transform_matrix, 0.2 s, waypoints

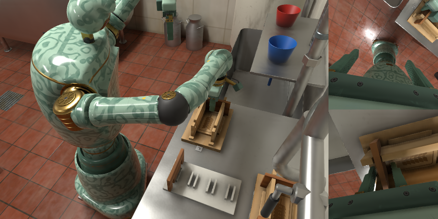R 561 -62 56, 1 0 -100, -38 -93 0, 36. L 396 111 299, 0 0 -100, 0 -100 0, 110. Base. Camera 419 -761 758, -6 69 -72, 100 2 -6
right matrix: 0.927 -0.376 0.010 0.561 -0.376 -0.927 -0.001 -0.062 0.010 -0.003 -1.000 0.056; gripper: 0.036
left matrix: 1.000 0.000 -0.001 0.396 0.000 -1.000 0.000 0.111 -0.001 0.000 -1.000 0.299; gripper: 0.110
base: 0.000 0.000 0.000

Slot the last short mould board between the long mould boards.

right matrix: 0.927 -0.376 0.012 0.561 -0.376 -0.927 -0.001 -0.062 0.011 -0.003 -1.000 0.063
left matrix: 1.000 0.000 -0.001 0.397 0.000 -1.000 0.000 0.111 -0.001 0.000 -1.000 0.299
